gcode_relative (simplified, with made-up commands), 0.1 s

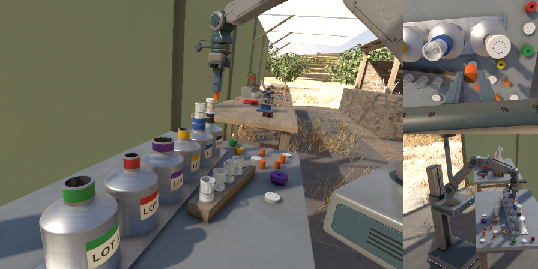R 662 115 285, 1 -1 -100, 58 -81 1, 21. Base. Camera 16 622 338, 79 -55 -27, -56 -83 6

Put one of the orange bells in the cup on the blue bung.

G91 G1 X-3.5 Y20.9 Z4.2 A0.0 B0.0 C0.0 S17.9
